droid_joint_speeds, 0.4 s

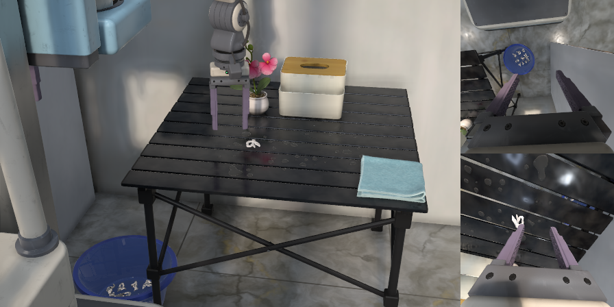R joints 23 70 103 1 7 -38, 639 -338 495, 0 1 -100, -23 97 1, 55. L joints -26 49 144 0 -13 26, 496 79 599, 0 0 -100, 0 100 0, 80. Torso joints 546. Camera -544 -572 1063, 87 17 -47, 19 -98 -1

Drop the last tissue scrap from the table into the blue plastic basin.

[0.13, 0.05, -0.20, 0.08, 0.16, -0.22, 0.32, 0.00, 0.00, 0.00, 0.00, 0.00, 0.00, 0.00, 0.000]
